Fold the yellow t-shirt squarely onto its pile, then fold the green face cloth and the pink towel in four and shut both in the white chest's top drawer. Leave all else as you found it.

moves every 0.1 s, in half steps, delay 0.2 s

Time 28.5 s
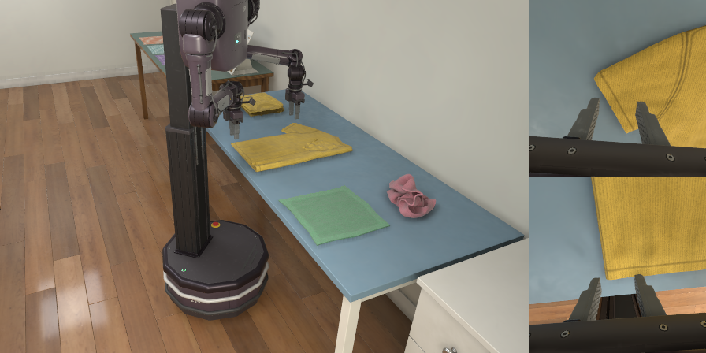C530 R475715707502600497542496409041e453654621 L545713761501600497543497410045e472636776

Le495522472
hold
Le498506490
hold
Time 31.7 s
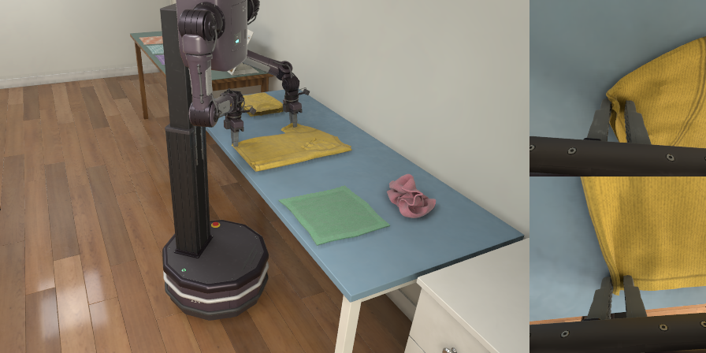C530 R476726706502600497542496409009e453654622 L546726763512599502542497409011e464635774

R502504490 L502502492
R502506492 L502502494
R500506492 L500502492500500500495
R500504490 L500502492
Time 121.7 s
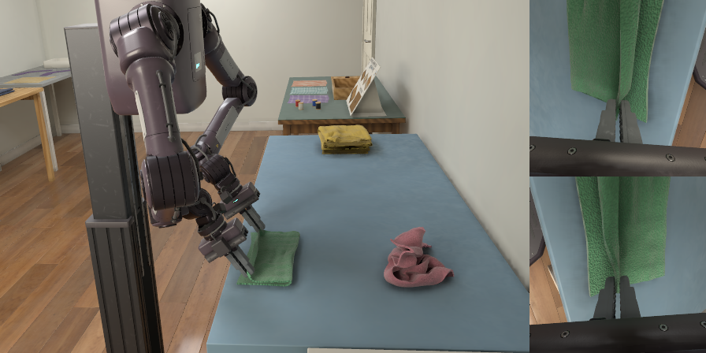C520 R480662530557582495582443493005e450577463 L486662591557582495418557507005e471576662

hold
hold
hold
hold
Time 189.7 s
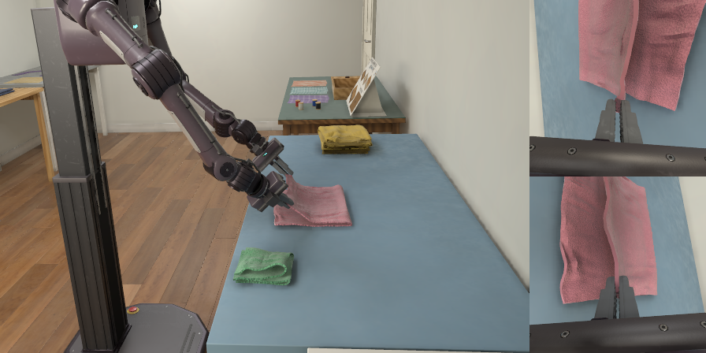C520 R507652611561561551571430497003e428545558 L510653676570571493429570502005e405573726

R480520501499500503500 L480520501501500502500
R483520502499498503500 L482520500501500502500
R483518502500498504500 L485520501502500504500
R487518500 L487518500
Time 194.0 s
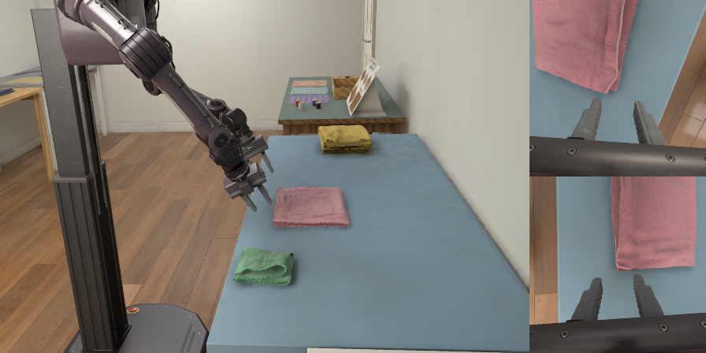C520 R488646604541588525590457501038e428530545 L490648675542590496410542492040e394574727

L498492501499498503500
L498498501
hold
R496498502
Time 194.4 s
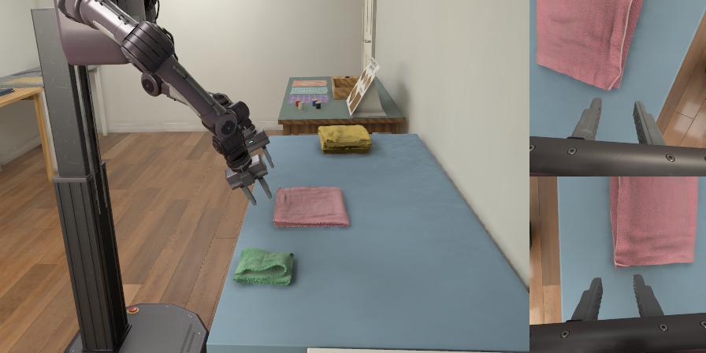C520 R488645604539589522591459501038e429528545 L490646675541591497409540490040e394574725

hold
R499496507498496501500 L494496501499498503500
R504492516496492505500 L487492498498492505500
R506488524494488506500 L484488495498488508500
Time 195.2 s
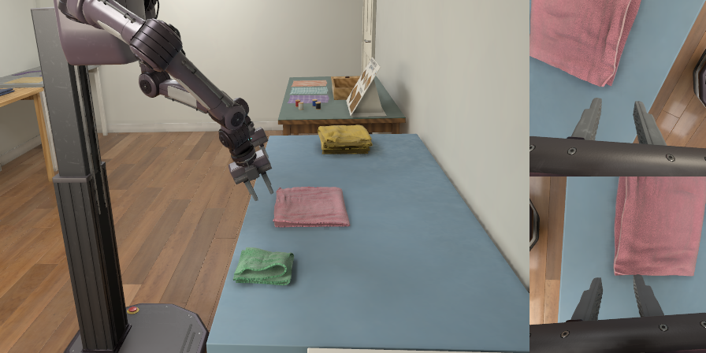C520 R489642611531593521593465515038e434527549 L486643674533594499408532479040e392575723

R504488525492486506500 L480488497499486507500
R506488524492488506500 L482486496498486508500
R506488524492488506500 L482488496498488510500
R504488525492486506500 L480488497498488510500
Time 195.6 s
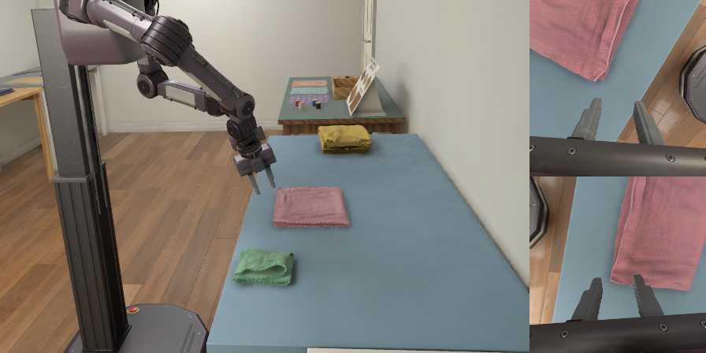C520 R491640615525595518592471525040e439525555 L483641673528596501408527471040e391576720

R506488524492486506500e528488539 L480488497498488508500
R504488525493486508500 L482488496498488508500
R504488525492488506500 L482488496498488508500
R504488525492488506500 L482486496498488508500
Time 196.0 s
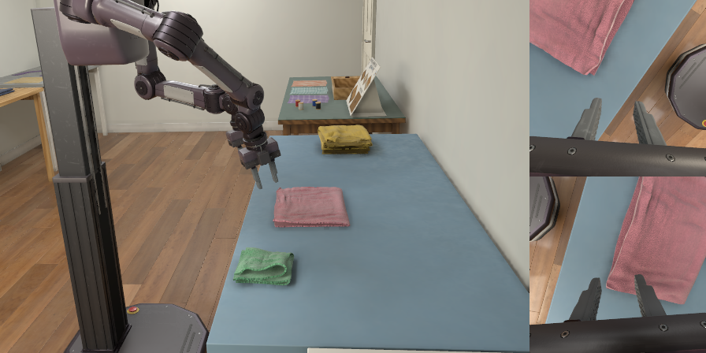C520 R492638621518597515591478536041e444523563 L479639672521598501410520462040e389576717

R503488523492486506500 L480488497498486510500
R505488522492486506500 L480488497498486510500
R504488525492488506500 L482488496498488510500
R504488525492488506500 L482488496498488508500
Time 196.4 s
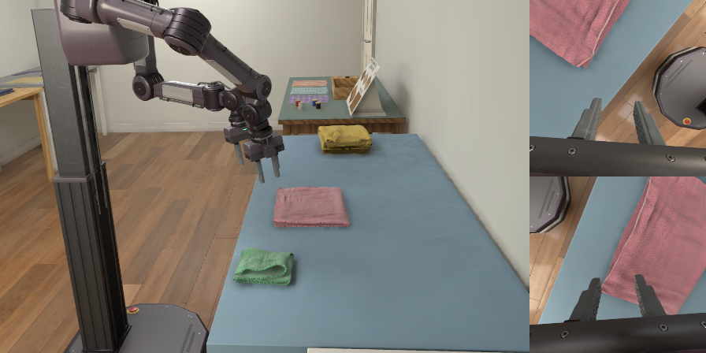C520 R494635626512599511587485546041e448522571 L475636672514599502413513452040e388576715

R504488525492486506500 L482488496498488508500
R503488523492486506500 L480488497498488510500
R503488523492486506500 L482488496498488510500
R506488524492488506500 L481488494499488507503
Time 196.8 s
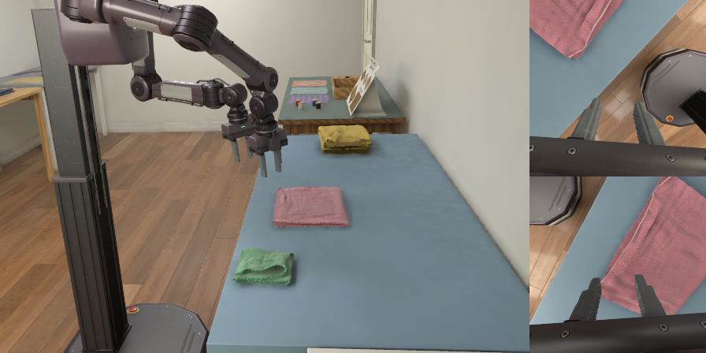C520 R495633631506600506583492556041e451521581 L471634671506600501417506444040e387577712

R506488524492488506500 L481486494499488507500
R502490517494490506500 L485490497499490507500
R498494508
L497498499
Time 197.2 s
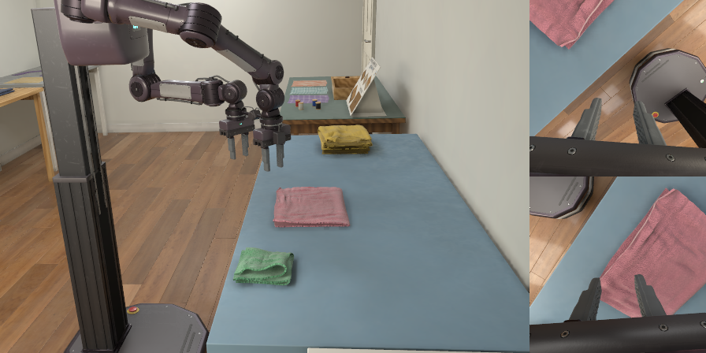C520 R497631636500600500577500563041e453520591 L468631670500600500423500437041e386577710

R496498497500500500500
hold
hold
hold
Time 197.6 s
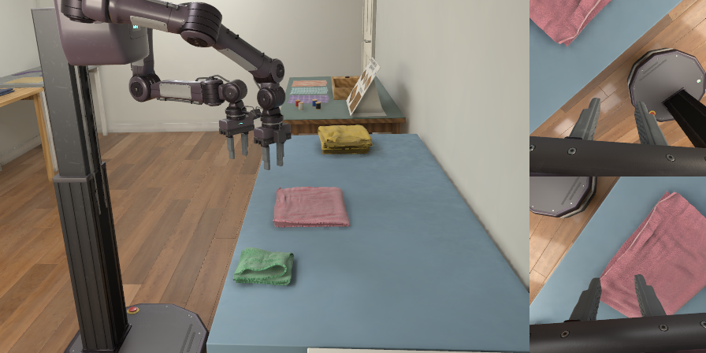C520 R497631636500600500577500563041e453520592 L468631670500600500423500437043e386577710

hold
hold
R499502498
R501504497
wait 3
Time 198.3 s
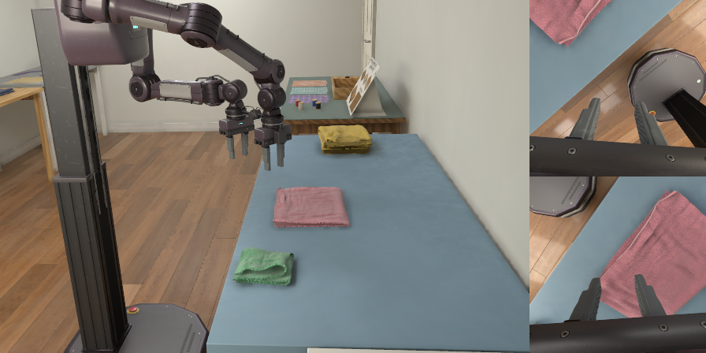C520 R497631636500600500577500563041e453520592 L468631670500600500422500437043e386577710

B502497504
B506491513
R498498496 B512483523
B518475533
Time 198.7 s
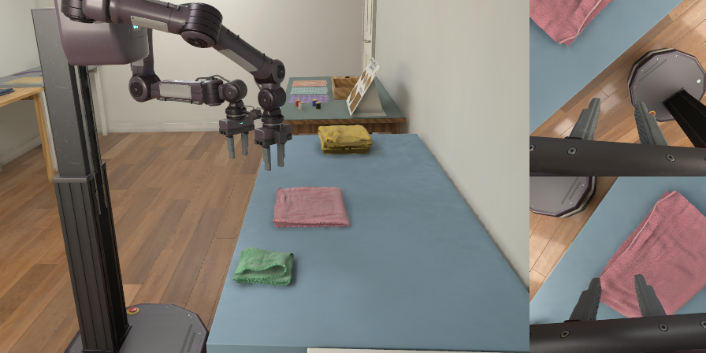C520 R498631637500600500576500565041e455520592 L468631670500600500424500436043e386577709

B524468542
B528462550
B532457557
B535454564
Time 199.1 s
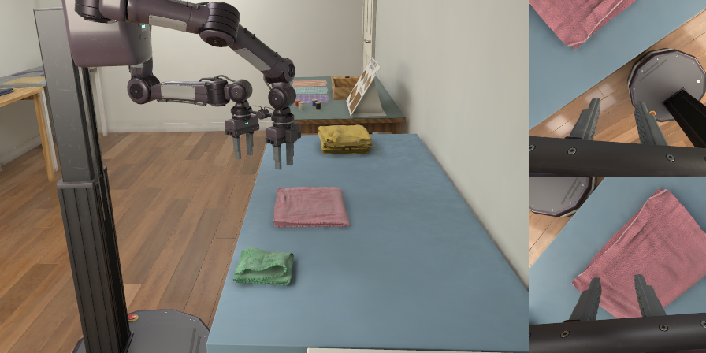C520 R508631639500600500568500574041e471520589 L475631668500600500432500426043e389577697

B538451568
B540449571
B541447573
B541447573
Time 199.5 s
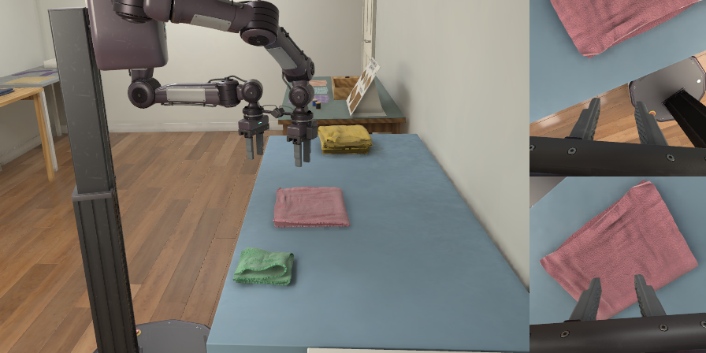C520 R523631646500600500551500586041e497520590 L485631668500600500449500414043e395577678

B540448571
B539451568
B536453564
B533457559
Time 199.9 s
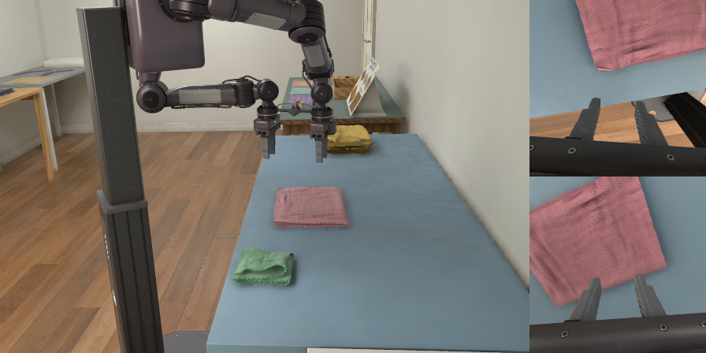C520 R539631656500600500531500595041e525520596 L496631669500600501469501405043e405577659

B529462553
B524468544
B518474535
B513481525
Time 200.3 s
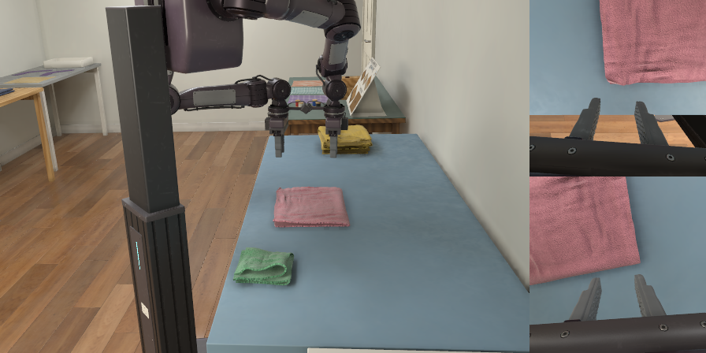C520 R548631667499600500514500599041e545520605 L504631672500600501485500401043e416577647

B508489515
hold
hold
hold
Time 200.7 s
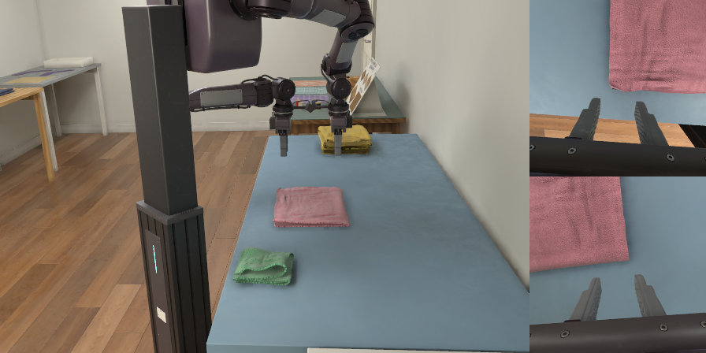C520 R550631670500600500509500600041e550520608 L506631673500600501490501400043e419577644

hold
hold
hold
hold
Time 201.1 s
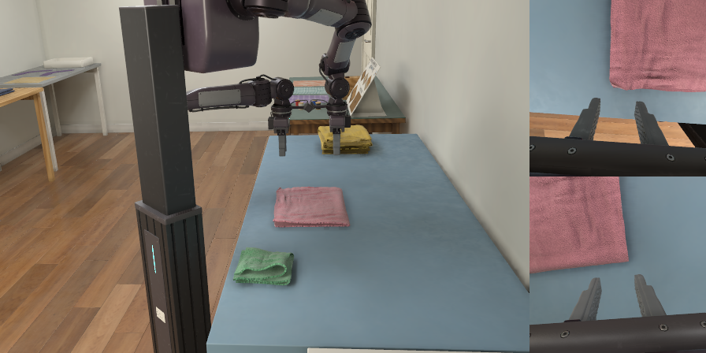C520 R550631671500600500509500600041e550520608 L505631674500600500490500400043e419577644

hold
hold
hold
R499504498 L499504498
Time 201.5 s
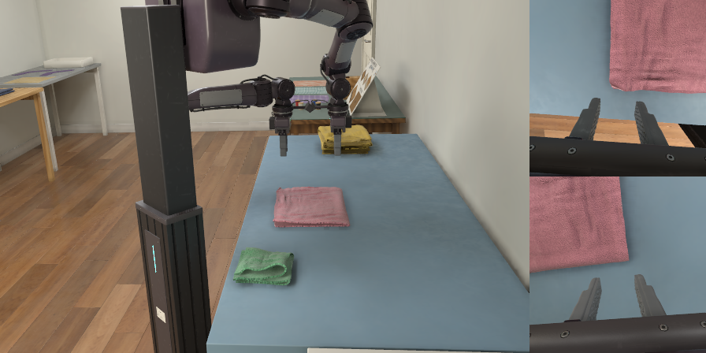C520 R550631671500600500509500600041e550520608 L505631674500600500490500400043e419577644

R499518498e496520505 L499518498e507518501
R498534496e496538502 L499532498e505536502
R499544498e495548503 L499544498e504544500
R499546498e493548504 L500548500e506542499
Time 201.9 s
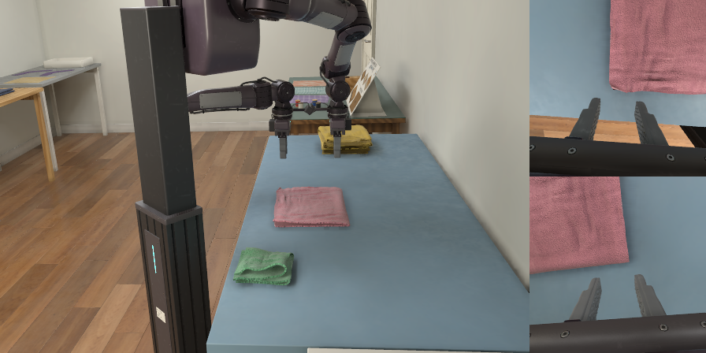C520 R550637670500600500509500600041e550525608 L505637673500600500490500400043e419581644

R499544498e493546504 L499546498e506540499
R499538498e495542503 L499538498e505540502
R498534496e499540503 L499534498e505540502
R498524496e503534501 L499526498e504540503
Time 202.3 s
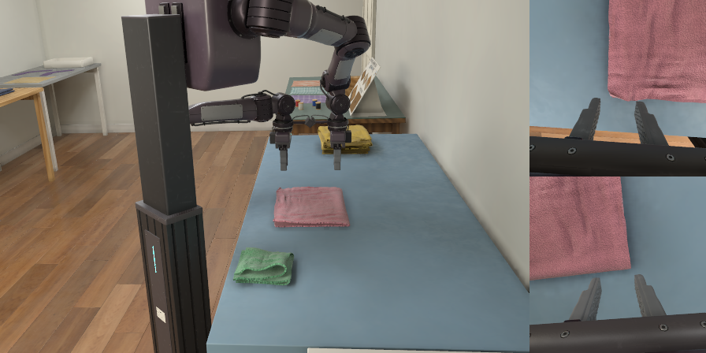C520 R550646671500600500509500600041e549534608 L506646674500600500490500400043e420590644

R499510498 Le504526503
hold
hold
hold
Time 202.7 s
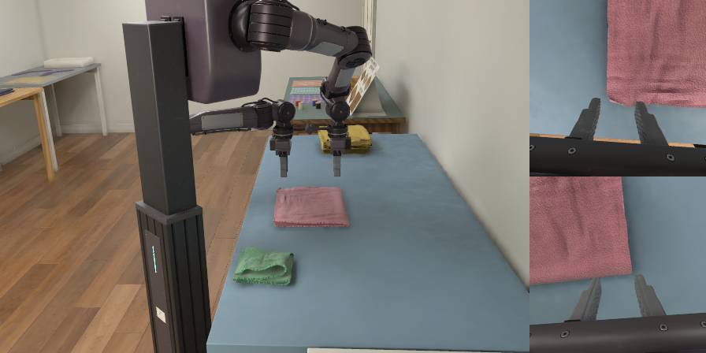C520 R550649671500600500509500600041e550539608 L506649674500600500490500400043e420595644

hold
R499512498498500501500 L499512498498500501500
R498524501 L499524498497500499500
R499528503497500499500 L500528500497500499500
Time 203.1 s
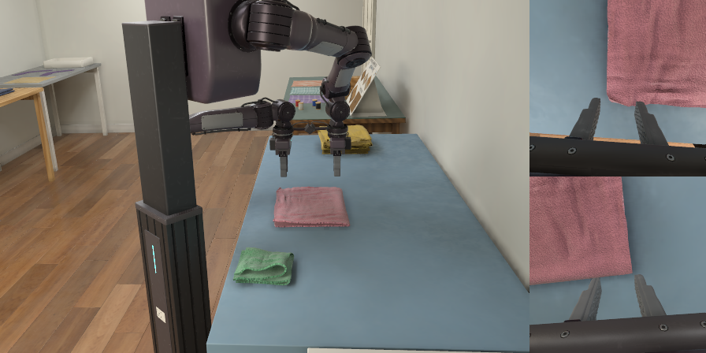C520 R550651670499600500509500600041e549539609 L505650673500600500490500400043e420595644

R498526501496498500500 L498526501496498500500
R497524499496498500500 L499524498496498500500
R498520501497500499500 L499522498
Re478524510 L499512498498500501500
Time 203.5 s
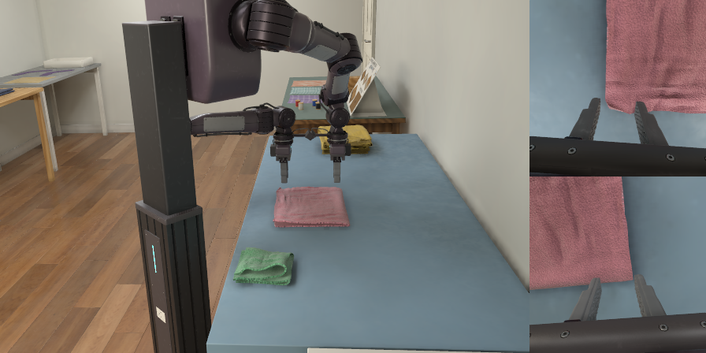C520 R550657671499600496509504600041e543544613 L506657674500600497491497400043e422595641

R499502498e487526498
Re490526494
Re492526493
Re492524493 L499500498
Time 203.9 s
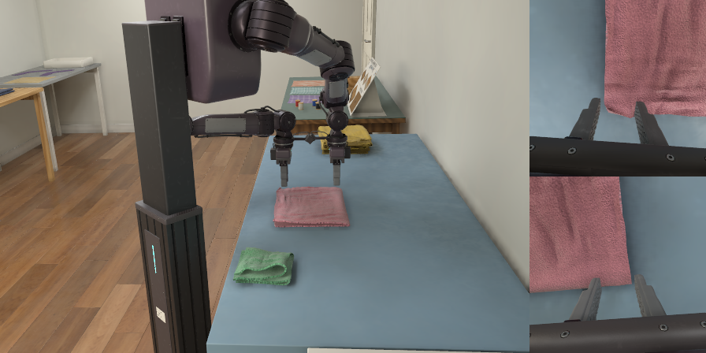C520 R550658672499600496509504600041e540549612 L506658674499600496491496400043e423595641

Re490524494
Re490522494
Re490520494
Re490520494
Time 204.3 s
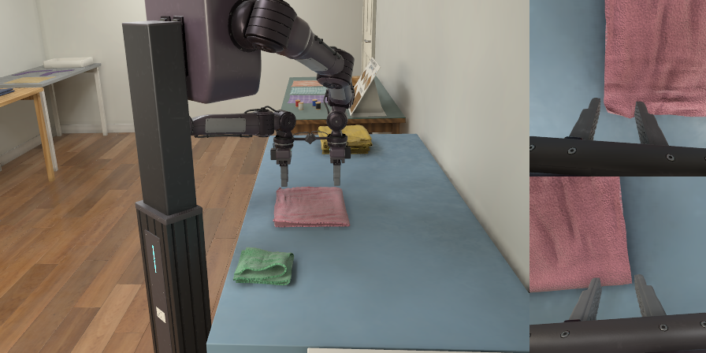C520 R550658672499600496509504600041e540554610 L506658674499600496491496400043e423595641

Re492520493
R498498496e491520491
Re491520491
Re491520491
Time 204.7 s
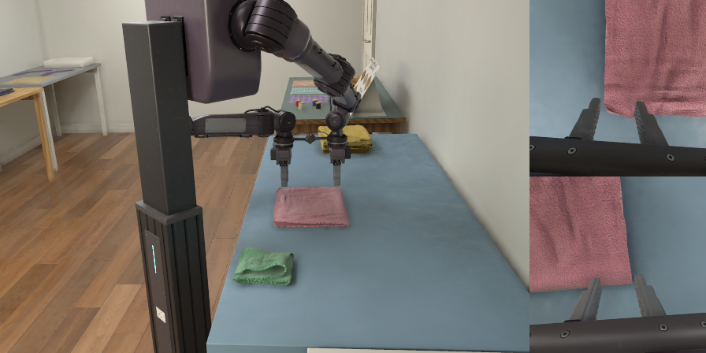C520 R550658672499600496509504600041e538559607 L506658674499600496491496400043e423595641

Re490522490
Re490522490
Re489522488
Re486524487
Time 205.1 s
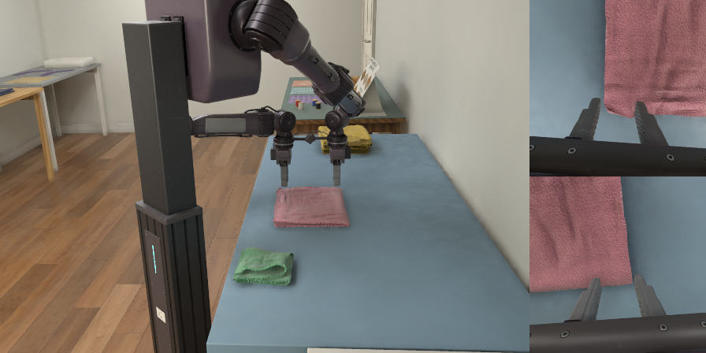C520 R550658672499600496509504600041e537564604 L506658674499600496491496400043e423595641

Re484524488
Re482526487
R498500496e481522490 L499500498
R498508496497500499500e486508503 L500508500499500498500
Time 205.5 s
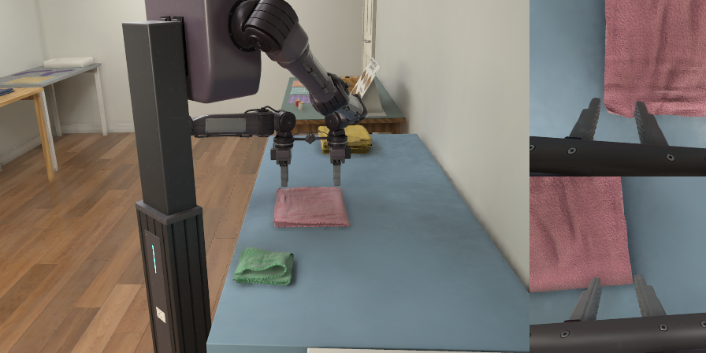C520 R550658672499600496509504600041e534571600 L506658674499600496491496400043e423595641

R497516499497498499500 L500516500497500499500
R498516501497498499500 L499518498496500500500
R500516500497500499500 L500516500
R499516498 L499516498
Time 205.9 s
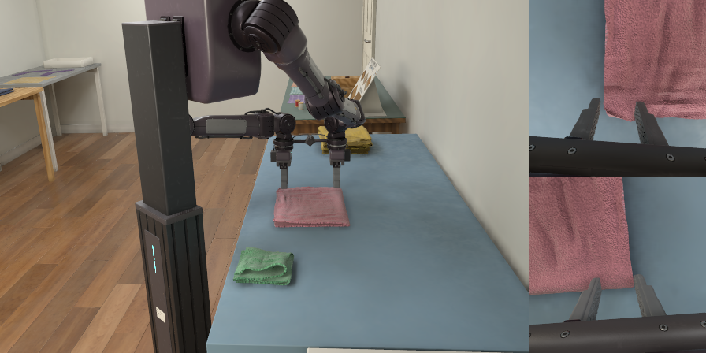C520 R550662672499600494508506599041e531571601 L506661674500600494491494401043e424595640

R499514498 L499516498
R499512498 L499514498
R498510496 L499512498
R498508496 L499510498
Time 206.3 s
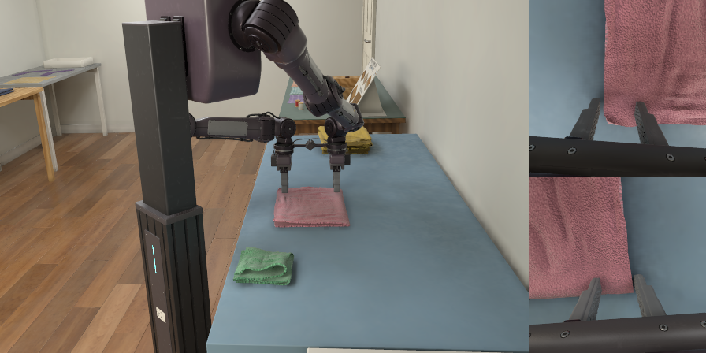C520 R550666672499600493508507599041e530570604 L506666674500600493491493401043e425595639

R498506496 L499506498
L499504498
R498504496500500500494 L499504498500498500496
R499504494 L498504496
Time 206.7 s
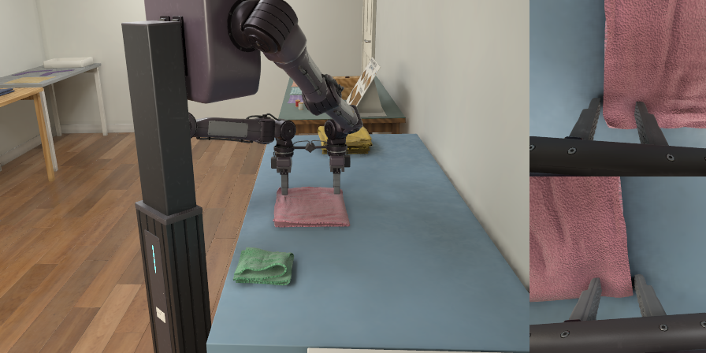C520 R550666672500600493508507599041e530569604 L506666674500600493491493401043e425595639

R497502490500500500490 L498504492500500500490
R496504488 L497504490
R498504488501500502490 L496504493500500500492
R498502492503500501492 L498504492
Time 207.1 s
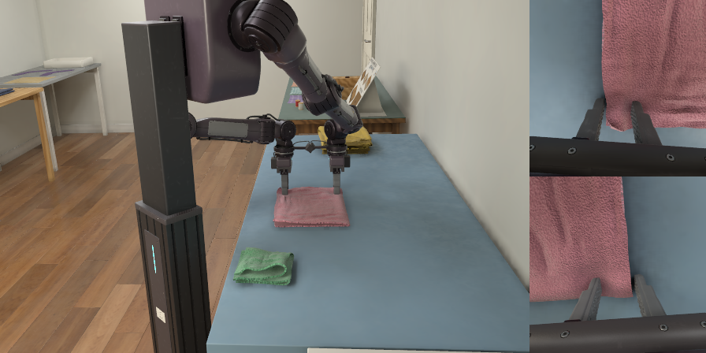C520 R550666671500600493508507599031e530570604 L506666673500600493492493401027e425595639

R498504492500500500490 L499504494501500502494
R498504492 L498504492
R498504492500500500492 L496504493500500500494
R499504489 L495504491
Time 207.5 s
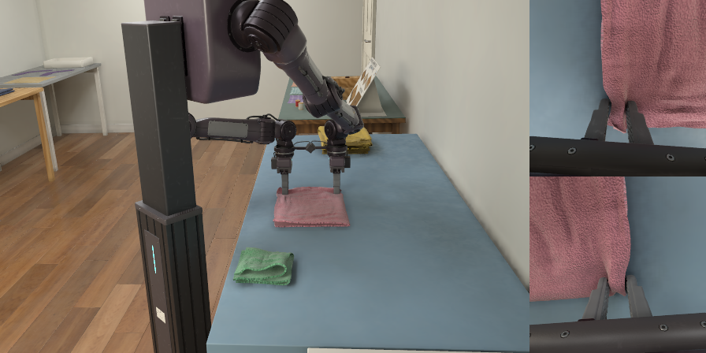C520 R550666670499600492508508599017e531571602 L506666672499600493491493401016e425595639

R497504490502500499493 L495506491500500500494
R499504489 L495506491
R498506488500500500493 L496506493501500502497
R498504488 L495506491
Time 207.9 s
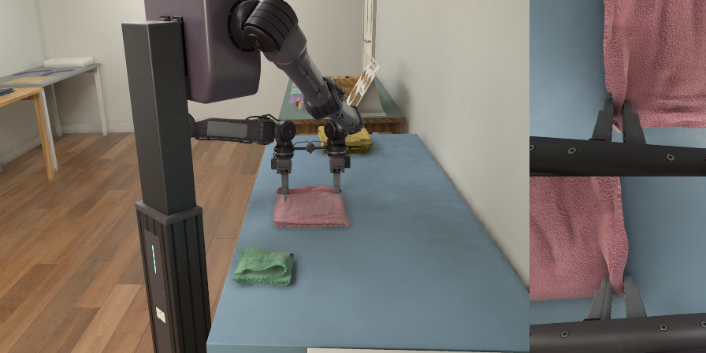C520 R549666669500600493508507599014e531572600 L506666671500600493491493401010e425595638

R498504488500500500494 L495506491
R498506488500500500494 L495506491500500500500
R499504489498500501494 L495506491
R499504489
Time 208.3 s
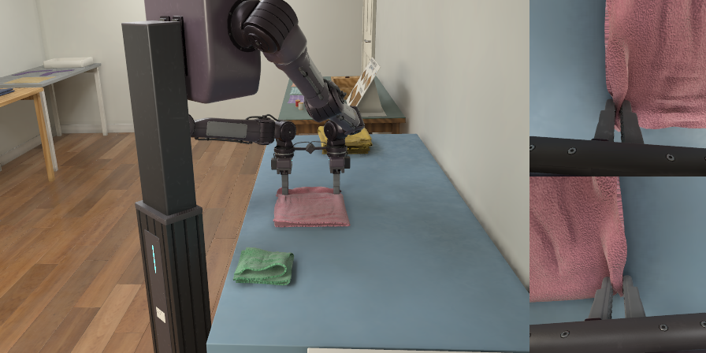C520 R549666668500600494508506600012e531573599 L506666670500600493492493401007e424595638

hold
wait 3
R501498493 L497498495500500500500
R501490493501500497500 L497490495
R499484494 L497486495499500498500
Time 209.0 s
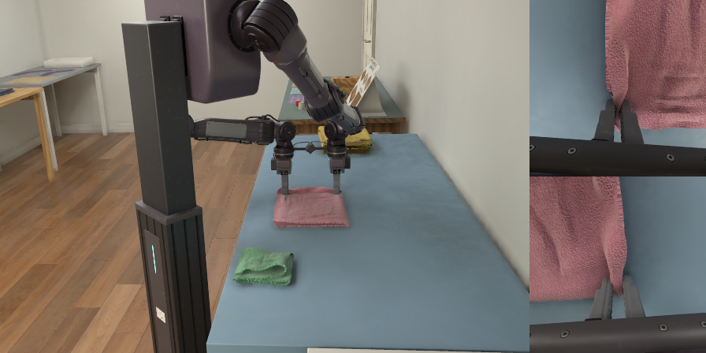C520 R549666668499600493508507599012e531573599 L506666670500600493492493401007e424595638

R498480492501500497500 L498482492
R499476489498500496500 L499478489501500497500
R498476488498500496500 L498476488501500497500
R496472484500500496500 L497472486500500496500
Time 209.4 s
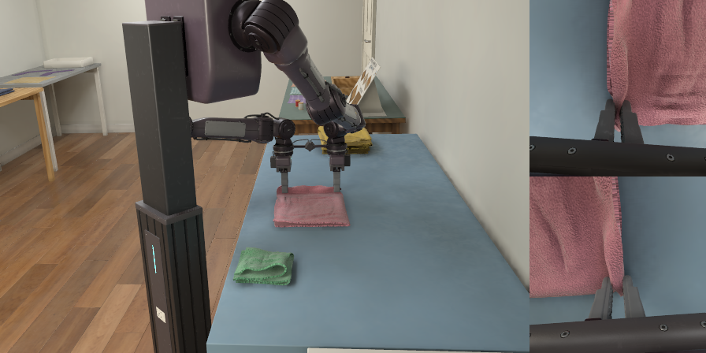C520 R549663667501600493508507599012e532575596 L506663668501600493491493401007e422595637

R498470479 L497470481
R497468474501500497500 L497468474500500496500
R496468471501500497500e489518479 L498468471
R495466466503500496500e477528469 L498466467504500495500
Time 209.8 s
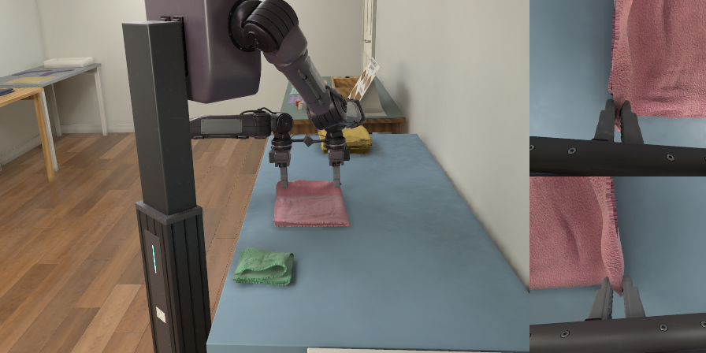C520 R549656662504600493508506599012e532578591 L505656664505600493491493401007e418594635

R496466463508500494500e465536460 L498466462509498495500
R496466459512500493500e451542451 L496468459513498495500
R496466454513498495500e434544449 L496466454515500494500
R496470450513498495500e429538447 L496468450513500495500
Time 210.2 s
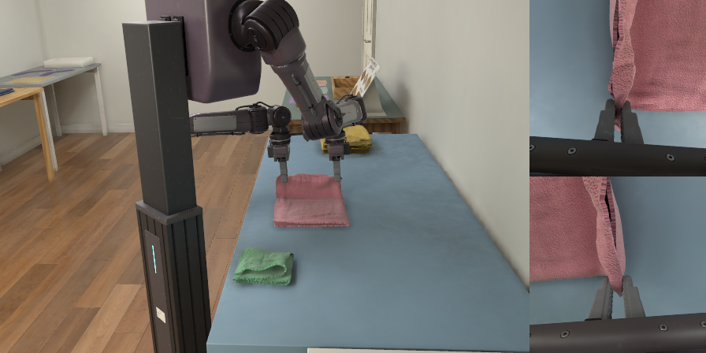C520 R549649656508600498508502600012e524586581 L505649657508600497492498400007e412594641

R496474446516500496500e437530441 L498472449513500495500
R496478446516500496500e447524435 L499478446514500497500
R498482445515500499500e460514429 L497484443515500499500
R497492443515498499500e481506410 L496494441515500499500
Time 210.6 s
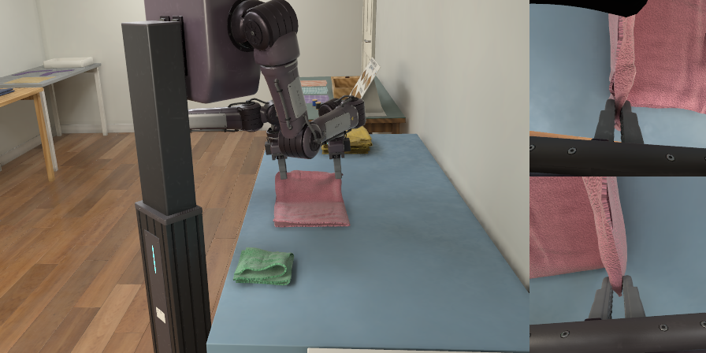C520 R548642643512599511508488599012e509594568 L505642645512599510492511401007e411593659

R497502443515498499500e503498392 L497502443515498499500
R496510446517500498500e520486380 L495510444515498499500
R497514447518500500500e527472377 L495514444515500499500
R496518450518498500500e523462386 L497518447515500499500
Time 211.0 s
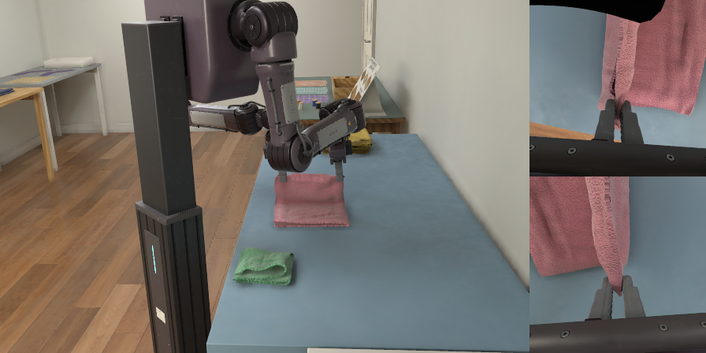C520 R548643631513597522507477597012e507593545 L504643633513596523494524403007e424590672

R494520455517498498500 L495522453515500499500
R496524459515498499500 L493524458513500500500
R496524463515500499500 L495524462513500500500
R496526468514500497500 L495526466513500500500
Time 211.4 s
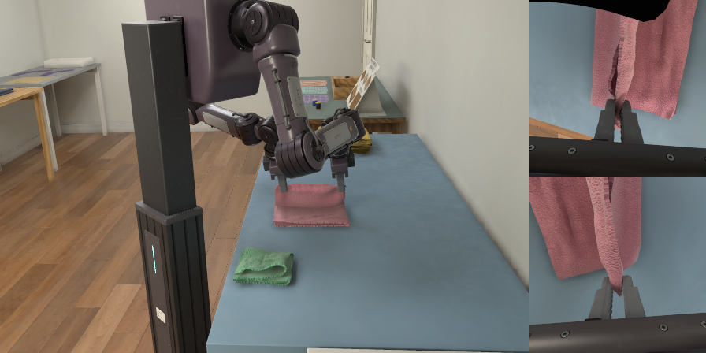C520 R547647621513594533506466594012e511584522 L504647623513593533494534406007e438589671

R496526471514500497500 L496526471513498500500
R497524474512500498500 L497524477512498498500
R499524480512500498500 L497524481511500499500
R497524486512500498500 L496524484511500499500
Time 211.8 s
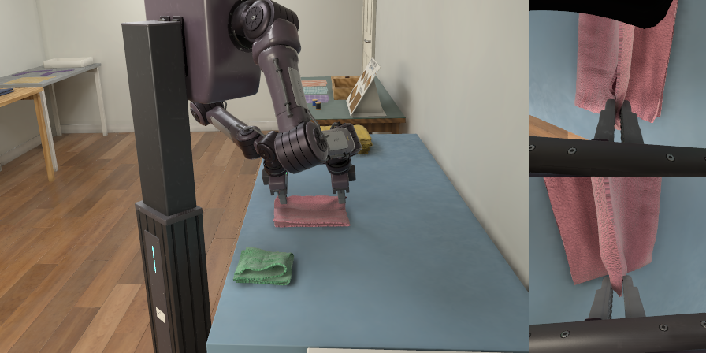C520 R547653614514589544505455589012e509577511 L503653616514588545495546411007e447588665

R496522488511500499500 L495522487511500499500
R497518490511498499500 L495518491511500499500
R498516492511498499500 L496514493509500500500
R498512496508500498500 L498512496506500499500
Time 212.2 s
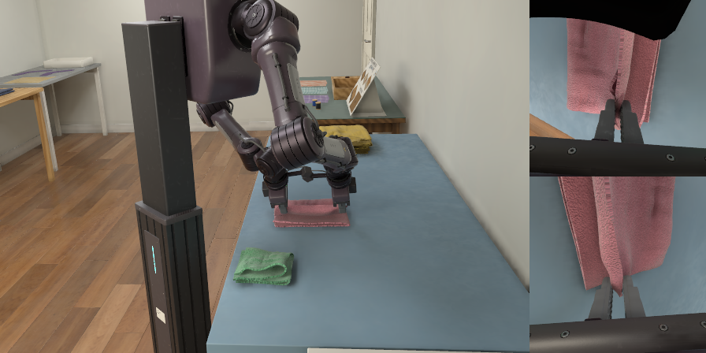C520 R547658611514585551504448585012e507575508 L503658613514585551496552415007e451588659

R497508499506500499500 L497508499506500499500
R497504499504500500500 L497504499
R497500499 L498500501502500499500
hold
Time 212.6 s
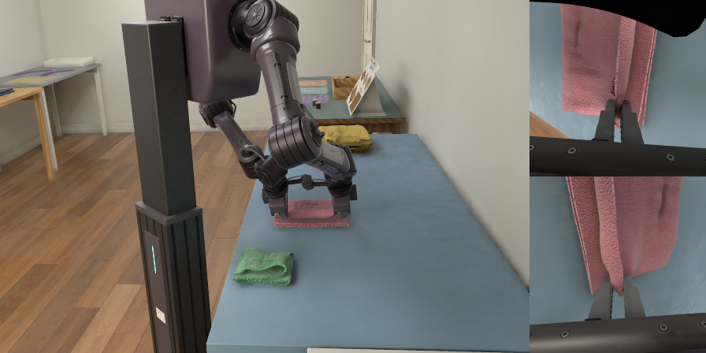C520 R547661610514581556503443582012e506574507 L503661612515582556496557418007e453588656

hold
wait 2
R496498502 L496500500
R496498505
hold
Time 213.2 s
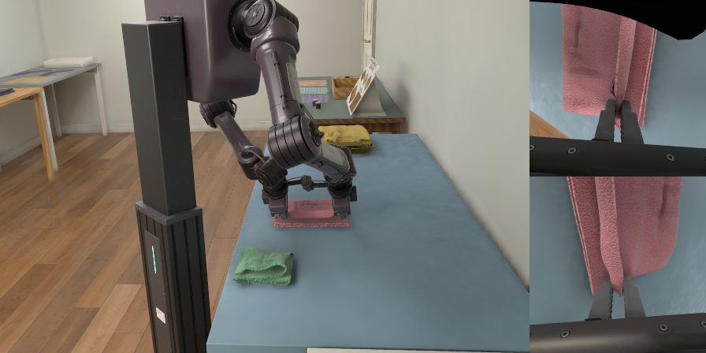C520 R546660611514581556504443582012e506574507 L503661612515581556496557418007e453588656

hold
hold
R499496498500500500510 L497498499500500500505
R499494498500500500513 L497494499500500500517
R497492499 L497492499
